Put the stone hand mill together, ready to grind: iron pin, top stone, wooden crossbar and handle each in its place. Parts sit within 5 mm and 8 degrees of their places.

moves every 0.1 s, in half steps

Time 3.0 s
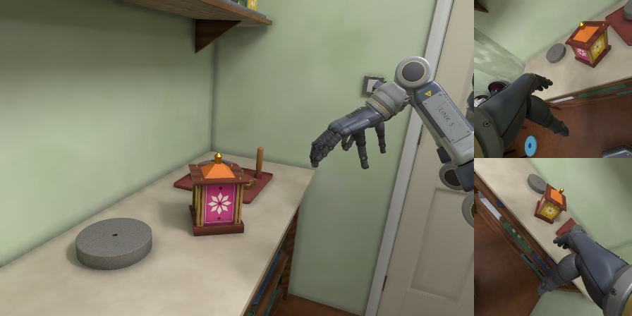C519 R606569507500600500400500507096t515488623i521606624m504606625r487607622l472604602e676578487 L563559434500600500600500493096t515512623i521394624m504394625r487393622l472396602e629564396

R501498497 L503498497
hold
Li501500500r500511501l500502501
Li502500500m501500500r500542494l502524507
Lm502500500r502564467l506554496
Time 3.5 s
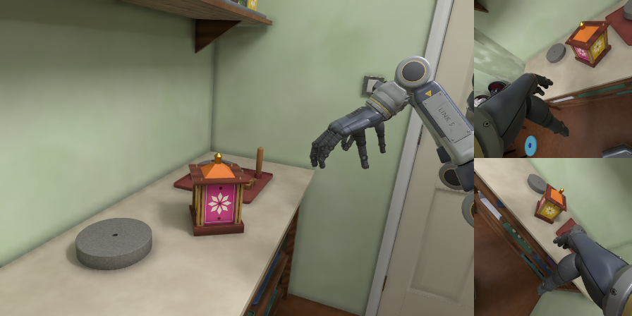C519 R606569507500600500400500507096t515488623i521606624m504606625r487607622l472604602e676577488 L563559434500600500600500493096t515512623i522395624m504394625r487421620l473410608e629564396

Li502500500r503552448l507562468
Lr502524454l504539454
Lr501504475l502512462
hold
Lr500500498
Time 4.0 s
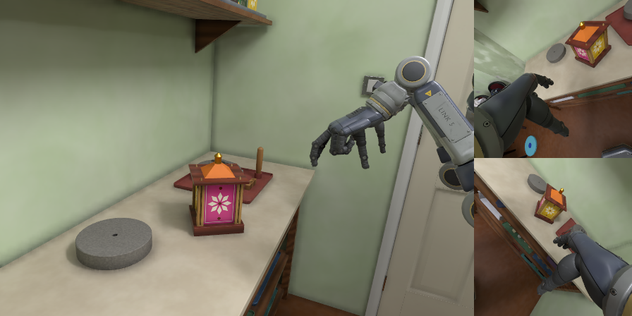C519 R606569507500600500400500507096t515488623i521606624m504606625r487607622l472604602e676577488 L563559434500600500600500493096t515512623i524395624m506394625r490460568l479461561e629564396

Lr500500498l500500498 B504498494
B515494479
B527489462
R493504505 L491504506 B536485449
B539483446
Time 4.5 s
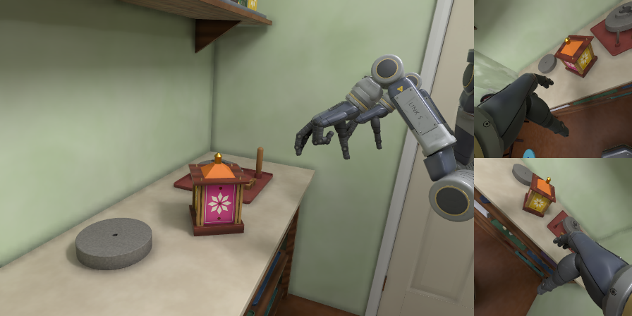C519 R607569522500600500402500520096t515488623i521606624m504606625r487607622l472604602e674577493 L555559456500600500598500480096t515512623i524395624m506394625r490460566l478461560e618564407

B535485451
B525489465
B512495482
B508498488
B516498477
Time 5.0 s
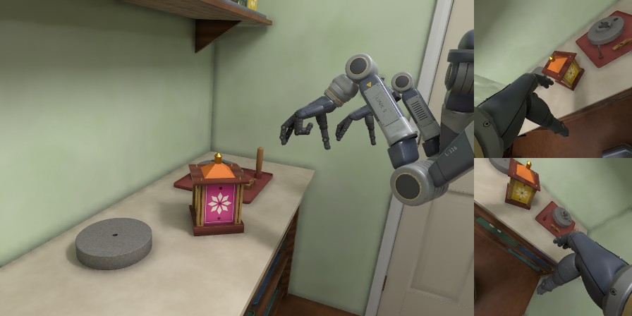C519 R610569534500600500405500530096t515488623i521606624m504606625r487607622l472604602e672578500 L551559474500600500595500470096t515512623i524395624m506394625r490460566l478461560e606565421

B529495460
B539492448
B542491446
B536493453
B524496468
